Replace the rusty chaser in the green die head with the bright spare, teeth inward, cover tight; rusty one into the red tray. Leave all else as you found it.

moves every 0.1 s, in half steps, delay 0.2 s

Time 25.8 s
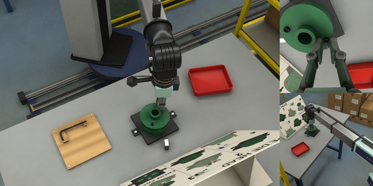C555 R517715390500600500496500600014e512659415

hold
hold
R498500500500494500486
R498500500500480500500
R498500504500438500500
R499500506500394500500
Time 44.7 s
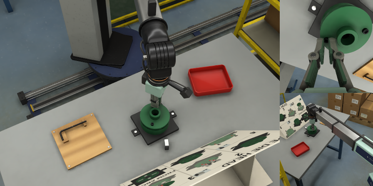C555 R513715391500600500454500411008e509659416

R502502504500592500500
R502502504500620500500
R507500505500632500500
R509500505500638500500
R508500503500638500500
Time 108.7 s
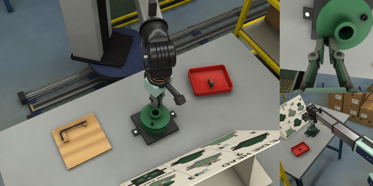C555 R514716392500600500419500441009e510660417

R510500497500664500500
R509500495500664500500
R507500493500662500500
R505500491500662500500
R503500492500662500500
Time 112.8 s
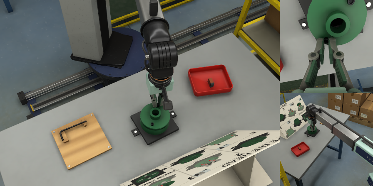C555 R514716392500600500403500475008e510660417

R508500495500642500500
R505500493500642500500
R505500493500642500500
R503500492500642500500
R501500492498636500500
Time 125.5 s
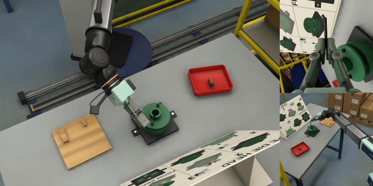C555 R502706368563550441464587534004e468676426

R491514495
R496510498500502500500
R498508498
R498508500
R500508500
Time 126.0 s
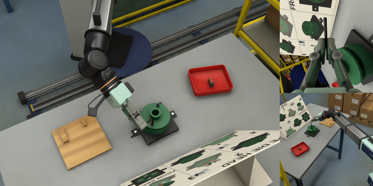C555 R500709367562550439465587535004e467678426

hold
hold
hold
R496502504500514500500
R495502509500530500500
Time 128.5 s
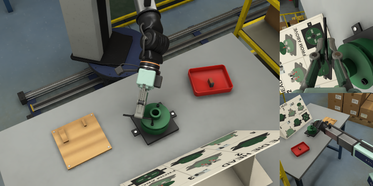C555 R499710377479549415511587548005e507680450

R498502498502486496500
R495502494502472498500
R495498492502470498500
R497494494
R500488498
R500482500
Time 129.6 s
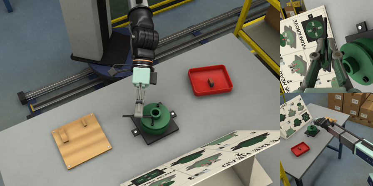C555 R499707376493550414505587550004e499676450

R504494500500442498500
R511496507500438498500
R515496512498436498500
R518496520498434498500
R523498524498432500500
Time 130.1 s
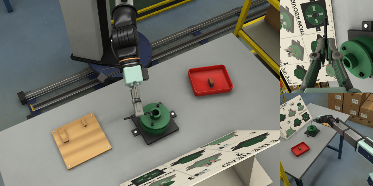C555 R499704375522551417488586549004e486674448

R525498525498432500500
R527498527498432500500
R527498525500434498500
R527498523500434498500
R526502515500434498500
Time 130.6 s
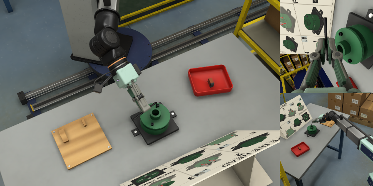C555 R503703380556550434468586539004e473674442

R527506509500432500500
R522512502500442500500
R516518498502456500500
R508518499502472500500
R504514500
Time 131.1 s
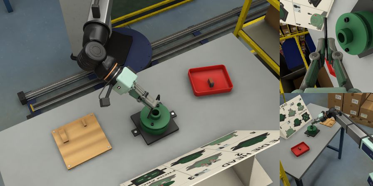C555 R508704383578549461456587522004e466674428

hold
hold
hold
R500502500500502502500
R495506494496510504500
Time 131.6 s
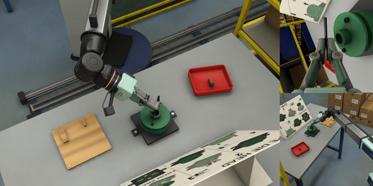C555 R510706382583550474453587516004e465676422

R493510489493518509500
R493512489493518507500
R495512492
R498512496
R500510500
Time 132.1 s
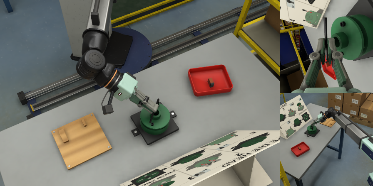C555 R509708381579552467451586517004e466677425

R500508500
R500506500
R500506498
hold
hold
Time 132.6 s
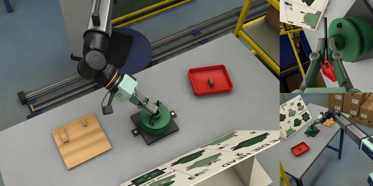C555 R509710381578552465451586517004e466678426

R494502503500514500500
R491502507500530502500
R487502510500542502500
R485502512500548502500
R487502512500548500500
R487502513500550500500
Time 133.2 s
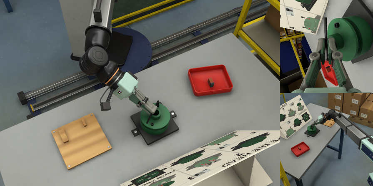C555 R508710382574552456453585523004e468678431

R488502515500550500500
R488502515500550500500
R488502517502550500500
R488502517502550500500
R490502519502550500500
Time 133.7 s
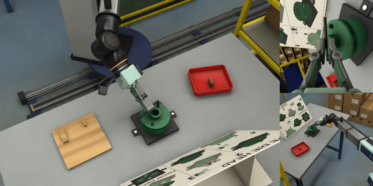C555 R506710384555551434463586536005e475678446

R490504519502550500500
R492504521502550500500
R492504521502550498500
R495504523502548498500
R496502521502546498500
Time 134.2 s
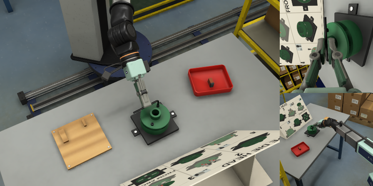C555 R504710387533552421475585546005e486678458

R496502517502534498500
hold
hold
R497502506
hold
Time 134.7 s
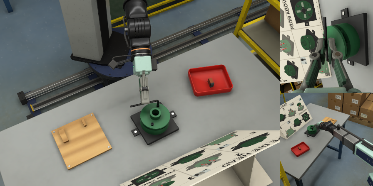C555 R504710390508551415490586550005e496678463

hold
R498502500502486498500
R497502494502472498500
R497500492502470498500
R499496494
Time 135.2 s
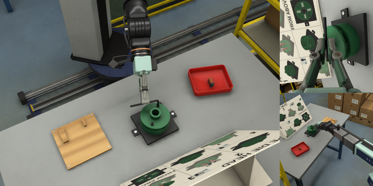C555 R504710390511551415489586550005e496678463

R500490498
R500484500
R500474500
R498462500500498502500
R488458497500488518500
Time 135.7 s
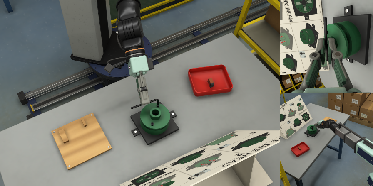C555 R504708389520552417484585549004e490677461

R473458493498476538500
R451474489497456565500
R432490486496438587500
R420504483495424601500
R413510482494414607500
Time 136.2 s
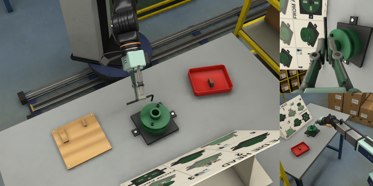C555 R499701388520556419458579544004e487670459

R411512482494408607500
R411512482494404605500
R409512482493400601500
R411512482493396595500
R411512482490392592500
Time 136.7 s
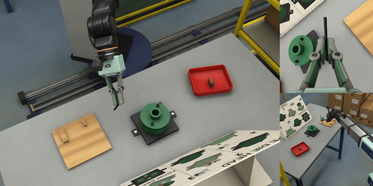C555 R483703385521567428406533504004e473665451

R411512482490388588500
R411512482487386584500
R411512482487384580500
R411512482484380576500
R413512482484378570500
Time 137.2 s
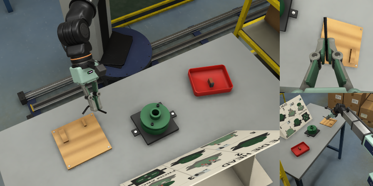C555 R464706381524578442434469432004e456662440

R415520481483380564500
R422530483482388556500
R440552489487414542500
R461572494491446525500
R482578498495472513500
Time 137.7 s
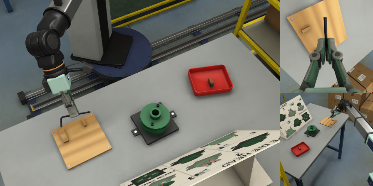C555 R447710377529584454520448417004e438662429

R494572499
R498548498
hold
hold
hold
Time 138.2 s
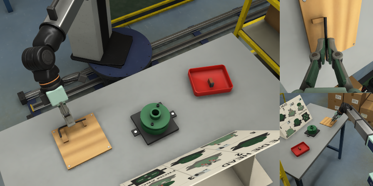C555 R444722377530585457538448423004e433673426

hold
R500508502499496494500
R498516502499494488500
R498520502499494488500
R498518500
R500514500500498496500
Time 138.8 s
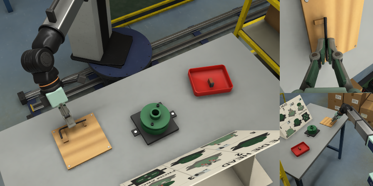C555 R444725377533584457538447424004e432675425

R500510500
hold
hold
hold
R500500500500500500510
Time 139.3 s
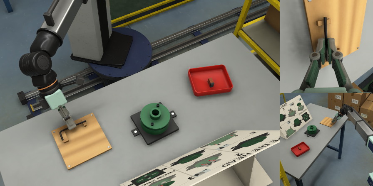C555 R443727377536583457537445425004e430678425

R500500500500500500506
hold
R500502500
R500500500
R496494502
R493486507
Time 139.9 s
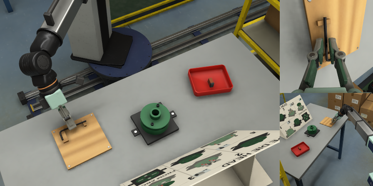C555 R443727377536583457537445425011e430678425

R488468515
R484456520
R486462518
hold
hold
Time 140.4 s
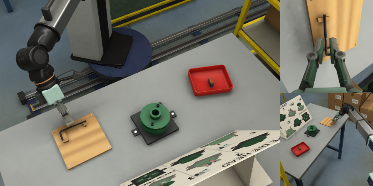C555 R442723379536583457537445425012e429674427

hold
hold
R498478500500500500540
R498454502500500500540
R498424502500500500540
R496402504500500500540
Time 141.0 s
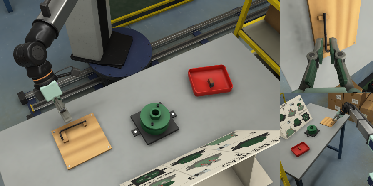C555 R441720380536583458537445425012e428672428

R496390504500500500540
R496388504500500500540
R498402504500500500524
R498422502
R498452502
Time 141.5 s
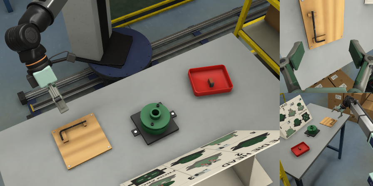C555 R440701381536583457538445425093e427656429

hold
hold
hold
hold
hold
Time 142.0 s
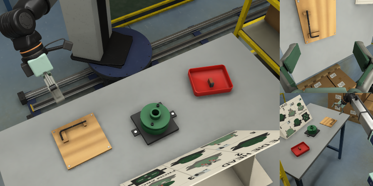C555 R440691381536583458538446425096e427647429

hold
hold
hold
hold
hold
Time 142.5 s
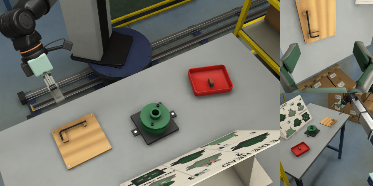C555 R440691381536583457538445425096e427647429

hold
hold
hold
hold
hold
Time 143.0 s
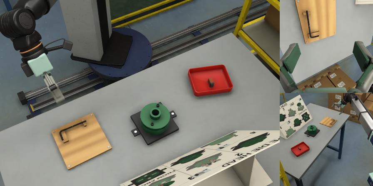C555 R440691381536583457538445425096e427647429

done
